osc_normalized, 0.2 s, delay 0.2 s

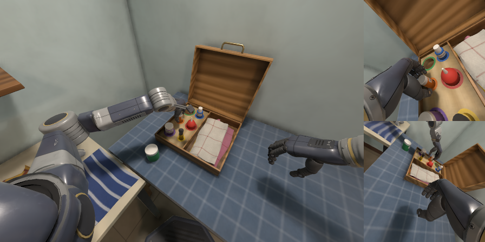R 337 -247 163, -1 0 -100, 57 82 0, 41, tips 15 19 124, 21 75 125, 4 75 125, -13 75 122, -27 78 109. L 580 119 74, 11 -3 -99, -98 18 -12, 45, tips 15 -17 125, 21 -77 125, 4 -76 125, -12 -77 122, -28 -79 110. Base. Head 11 46. Camera 112 15 532, 68 14 -72, 20 -98 0

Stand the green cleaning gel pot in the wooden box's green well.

[0.000, 0.000, 0.000, 0.000, 0.000, 0.000, 0.14, 0.000, 0.000, 0.000, 0.000, 0.000, 0.000, 0.000, 0.000, 0.000, 0.000, 0.000, 0.000, 0.000, 0.000, 0.000, -0.004, 0.004, 0.152, 0.000, 0.000, -0.006, 0.07, 0.000, 0.000, 0.000, 0.000, 0.000, 0.000, 0.000, -0.008, 0.000, 0.000, -0.008, 0.000, 0.000, 0.000, 0.000, 0.000, 0.000, 0.000, 0.000, 0.000]
